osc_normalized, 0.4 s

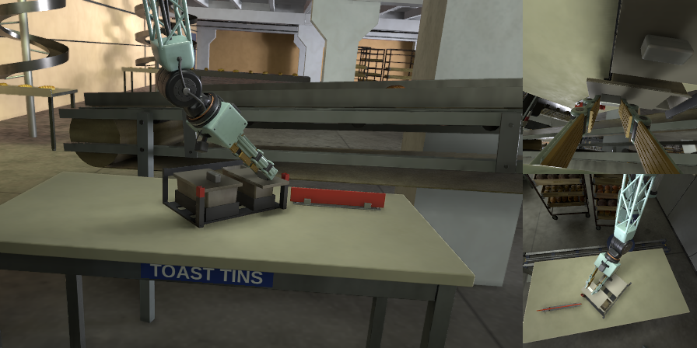R 817 -476 123, 48 -58 -66, 77 64 0, 43. Base. Camera -323 -491 423, 96 1 -27, 3 -100 6

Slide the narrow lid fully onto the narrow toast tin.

[0.159, 0.129, 0.002, 0.000, 0.000, 0.000, 0.65, 0.000, 0.000, 0.000]
